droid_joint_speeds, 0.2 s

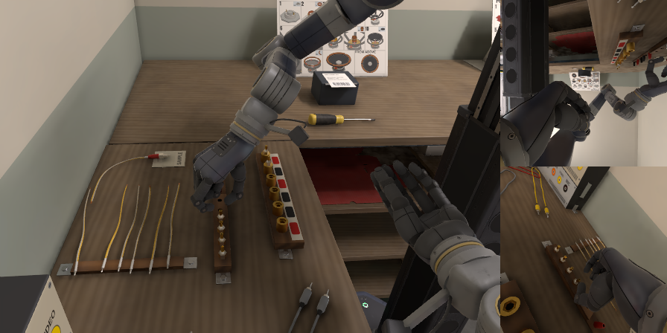R joints 33 47 -97 107 15 -68 52, 431 15 47, 7 3 -100, 89 46 8, 12, tips 17 28 107, 18 66 108, 7 43 74, -10 40 66, -22 39 59. L joints -44 -55 52 113 128 -95 112, 210 148 193, 34 -82 46, 48 57 66, 0, tips 15 -42 123, 21 -51 125, 4 -49 124, -12 -51 122, -27 -53 109. Torso joints 633. Base. Camera 466 542 493, -14 -82 -56, -99 15 3

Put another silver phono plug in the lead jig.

[0.06, -0.07, -0.09, -0.08, -0.08, 0.12, 0.00, 0.88, 0.000, 0.000, 0.000, 0.000, 0.000, 0.000, 0.000, 0.000, 0.000, 0.000, 0.000, 0.000, 0.000, 0.000, 0.000, 0.00, 0.00, 0.00, 0.00, 0.00, 0.00, 0.00, 1.00, 0.000, 0.000, 0.000, 0.000, 0.000, 0.000, 0.000, 0.000, 0.000, 0.000, 0.000, 0.000, 0.000, 0.000, 0.000, -0.001, 0.000, 0.000, 0.00]
